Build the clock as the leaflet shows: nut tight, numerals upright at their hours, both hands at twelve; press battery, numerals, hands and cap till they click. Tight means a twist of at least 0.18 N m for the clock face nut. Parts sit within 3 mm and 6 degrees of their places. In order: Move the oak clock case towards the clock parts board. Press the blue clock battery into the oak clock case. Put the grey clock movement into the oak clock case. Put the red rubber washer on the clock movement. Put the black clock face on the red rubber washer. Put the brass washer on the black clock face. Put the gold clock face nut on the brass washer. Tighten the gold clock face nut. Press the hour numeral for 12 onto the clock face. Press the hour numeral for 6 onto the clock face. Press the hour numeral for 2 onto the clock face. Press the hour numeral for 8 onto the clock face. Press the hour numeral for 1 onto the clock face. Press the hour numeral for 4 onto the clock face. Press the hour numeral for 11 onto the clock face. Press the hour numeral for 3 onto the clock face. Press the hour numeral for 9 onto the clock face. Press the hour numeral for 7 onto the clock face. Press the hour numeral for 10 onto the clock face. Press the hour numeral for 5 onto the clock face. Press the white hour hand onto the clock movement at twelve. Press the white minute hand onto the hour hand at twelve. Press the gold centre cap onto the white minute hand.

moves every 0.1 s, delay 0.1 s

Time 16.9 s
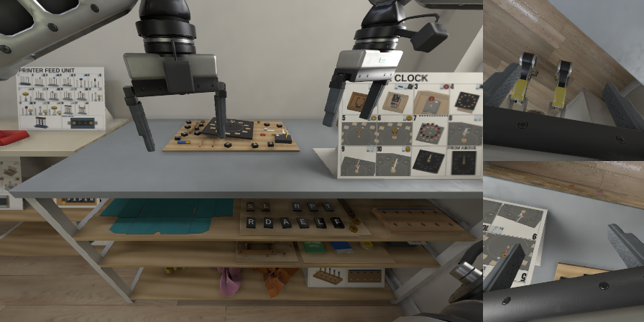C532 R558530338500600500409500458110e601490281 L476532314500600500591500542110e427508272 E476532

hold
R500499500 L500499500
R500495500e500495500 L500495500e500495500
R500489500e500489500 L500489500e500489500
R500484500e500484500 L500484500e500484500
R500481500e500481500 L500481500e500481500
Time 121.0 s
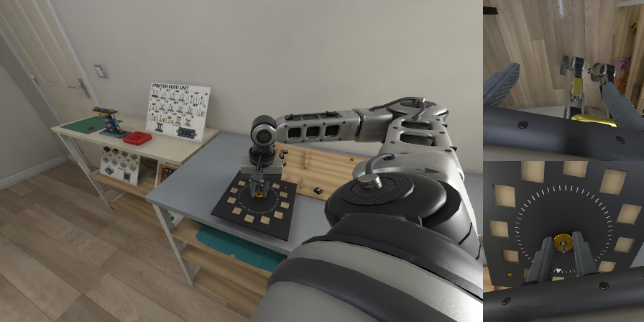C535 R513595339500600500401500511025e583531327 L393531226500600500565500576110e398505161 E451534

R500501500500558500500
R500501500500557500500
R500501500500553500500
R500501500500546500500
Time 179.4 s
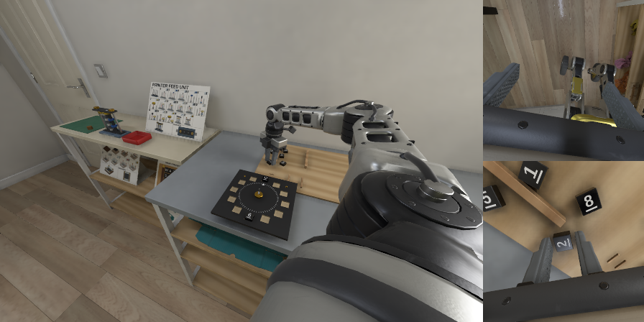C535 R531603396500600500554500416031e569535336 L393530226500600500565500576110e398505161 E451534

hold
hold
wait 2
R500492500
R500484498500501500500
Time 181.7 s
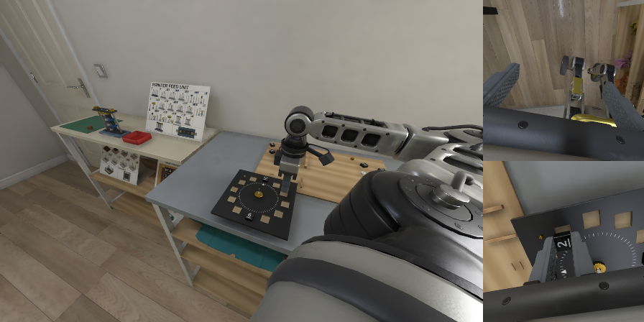C535 R534590342500600500463500407021e598539309 L393530226500600500565500576110e398505161 E451534

R500506500
R500511500
R500511500
R500509500
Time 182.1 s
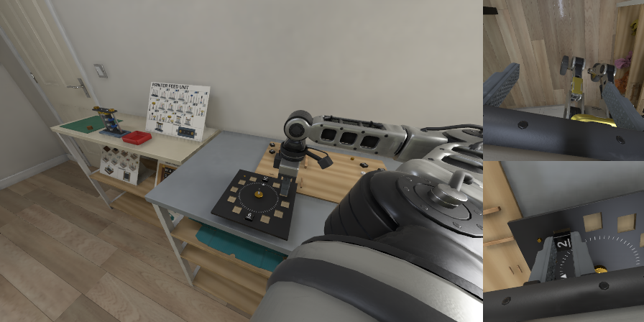C535 R534593342500600500463500407021e598539309 L393530226500600500565500576110e398505161 E451534

R500508500
R500507500
hold
hold
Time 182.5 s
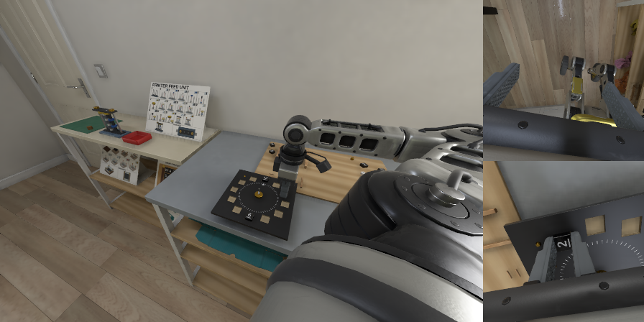C535 R534596343500600501463500407021e598539309 L393530226500600500565500576110e398505161 E451534

hold
R500502500
R500500500
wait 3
R500500500500500500514
R500500500500500500507
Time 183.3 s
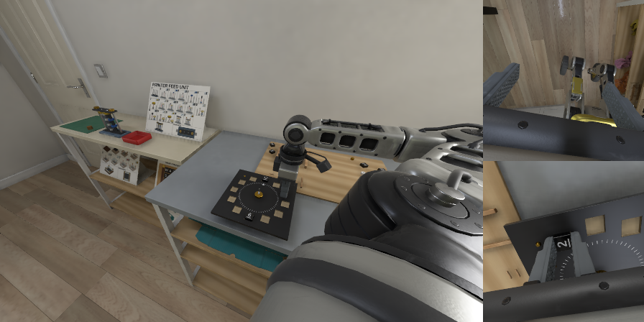C535 R534596342500600500463500407021e598539309 L393530226500600500565500576110e398505161 E451534

hold
hold
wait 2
R500490500
R501481504500501500500
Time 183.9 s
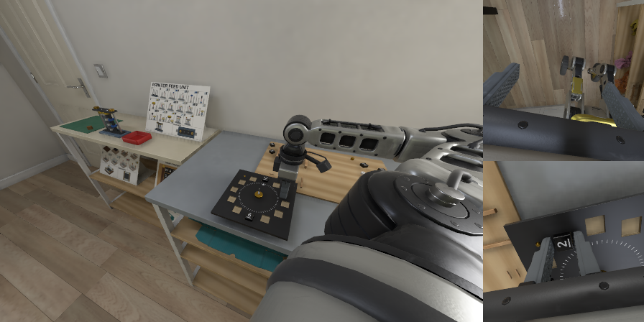C535 R534595342500600500463500407028e598539309 L393530226500600500565500576110e398505161 E451534

R505483522500505500500e495503507
R509490543500510500503e490501515
R512498557500514500500e487496520
R514504563500515500500e482495524
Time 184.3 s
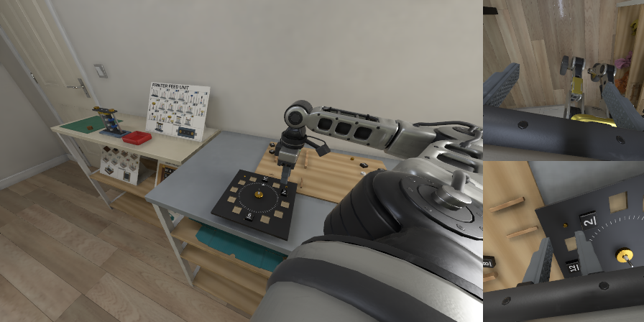C535 R536589355500600500453500412031e596539312 L393530226500600500565500576110e398505161 E451534

R514507565500515500500
R513509563500515499500
R512511554501513499500
R510511543501510500500
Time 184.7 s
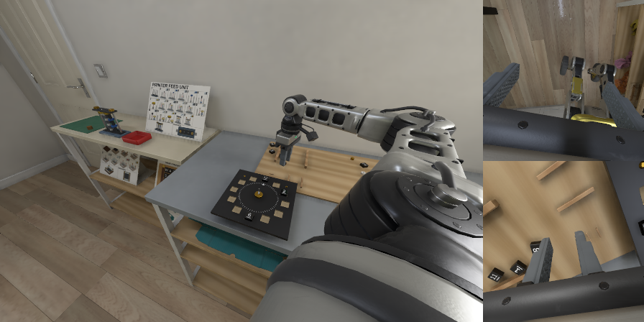C535 R542592383500600499435499424031e586536324 L393530226500600500565500576110e398505161 E451534

R507512529501507500500
R504513517501504499500
R502508508
hold
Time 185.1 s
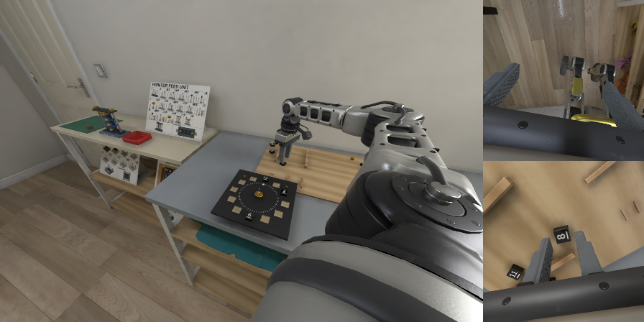C535 R545597394500600499428500431031e579535330 L393530226500600500565500576110e398505161 E451534

R500500500501500500500
hold
R500501500
R500506500
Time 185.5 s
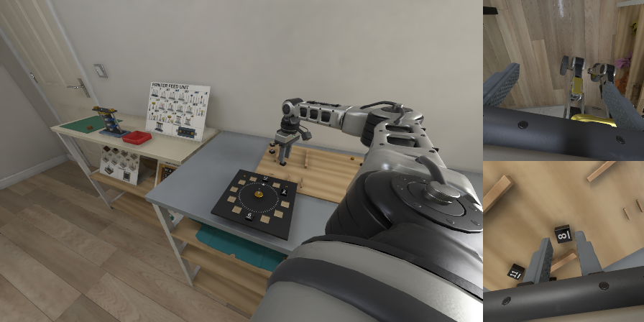C535 R545597394500600500428500431031e578535331 L393530226500600500565500576110e398505161 E451534

R500512500500499500500
R500513500
R500511500
R500506500
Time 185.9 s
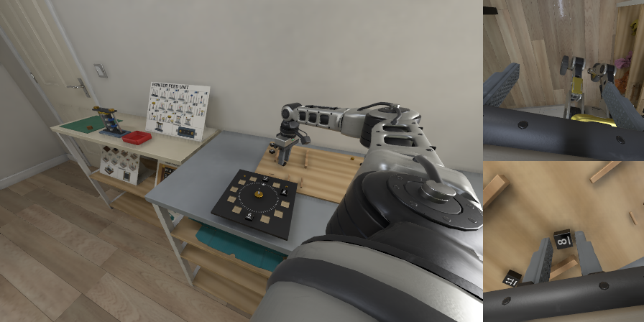C535 R545602394500600500429500430031e578536331 L393530226500600500565500576110e398505161 E451534

R500502500
hold
R500500500500500500469
hold
hold
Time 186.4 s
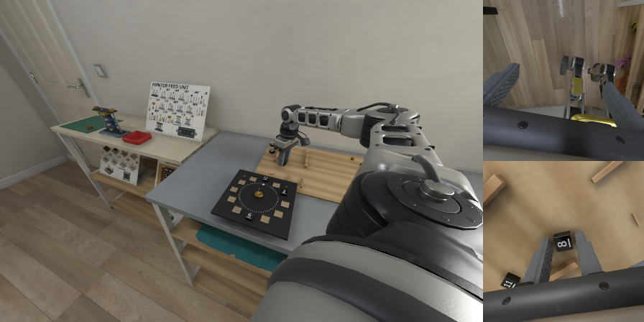C535 R545603394500600500429500430030e578536331 L393530226500600500565500576110e398505161 E451534

hold
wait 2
R499491499
R496481497500499500500
R486476485500497500500
